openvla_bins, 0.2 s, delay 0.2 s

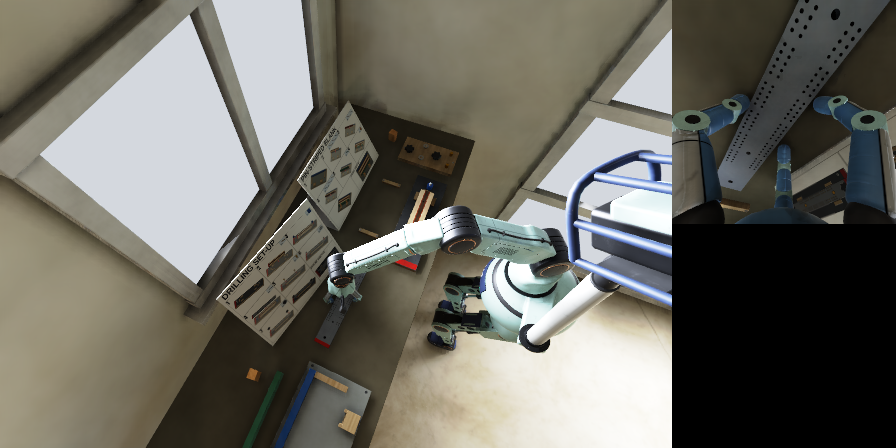R 22 249 1253, 3 46 89, -89 -39 24, 80, tips 0 -51 147, 40 23 146, -41 24 147. Base. Camera 1238, -3 -47 -88

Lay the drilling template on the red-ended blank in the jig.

128 129 130 126 132 126 127 128 128 128 126 127 128 131 127 128 128 128 128
